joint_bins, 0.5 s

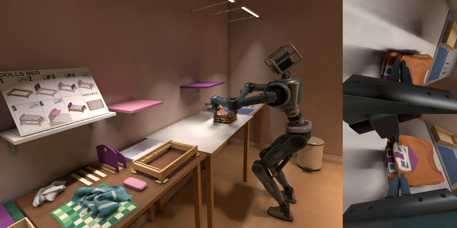R joints 94 -23 -111 72 -115 102 -96, 460 105 869, 60 -43 -67, 0 -84 54, 6. L joints 78 37 -81 81 96 -58 43, 585 101 871, 23 -52 -82, 0 -84 54, 4. Torso joints 320. Base. Camera -191 1791 1362, 60 -76 -25, -80 -60 -7

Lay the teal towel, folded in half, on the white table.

123 132 140 131 118 123 136 74 135 129 122 130 118 117 133 75 130 128 128 128
